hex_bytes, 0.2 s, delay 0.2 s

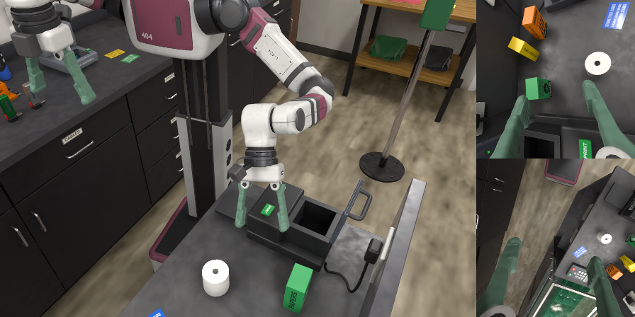R -323 344 581, 0 100 0, 94 0 -35, 100. L 51 588 472, 2 82 -58, -93 23 30, 80. Camera 770, 0 66 75, 100 0 0

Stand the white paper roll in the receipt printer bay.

80080080080080080000080A99A96F78B878718347
